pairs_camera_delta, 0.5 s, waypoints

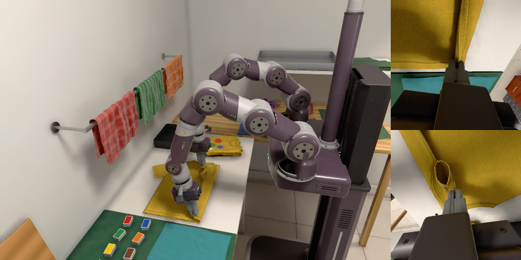R 32 149 1270, 16 89 43, -90 -5 43, 2. L -4 310 1042, 29 87 39, 92 -14 -38, 4. Base. Camera 1565, -5 -88 -48

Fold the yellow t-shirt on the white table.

R: position x=-26 y=+24 z=+22 rotation rx=-0.4 ry=+3.7 rz=+0.9 grip=+2 | L: position x=-10 y=+6 z=+7 rotation rx=-0.6 ry=+1.1 rz=-2.3 grip=-1 | base forward=+0 left=+0 turn_left=+0.0
